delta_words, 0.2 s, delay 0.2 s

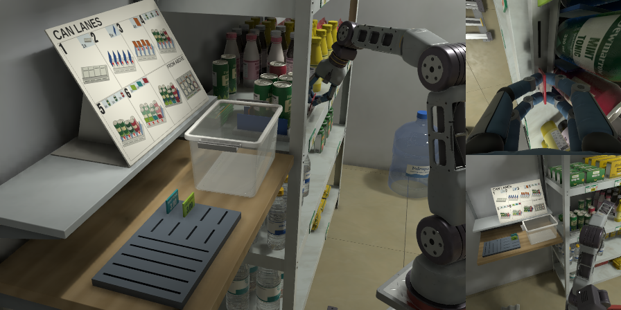R 264 545 1544, -37 89 28, -86 -44 25, 0, tips 18 -7 146, 18 8 146, -18 8 146, -18 -7 146. Base. Camera 600, 0 44 90, 100 1 0

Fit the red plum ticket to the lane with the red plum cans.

R left 5 down 6 away 6 tipnear 4 ccw 2 tipleft 7t500510495i500485493m500487494r500513494 B500500500
